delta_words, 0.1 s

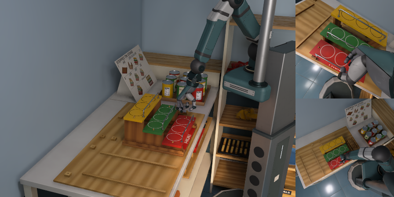R 214 800 1617, 30 87 -38, -83 44 34, 7, tips 18 31 106, 18 63 108, 6 44 73. Base. Camera 969, 0 41 91, 100 -1 0

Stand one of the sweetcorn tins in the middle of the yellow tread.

R left 5 up 19 away 49 tipaway 2 cw 2 tipright 1t500500500i500500500m500500500 B500500500
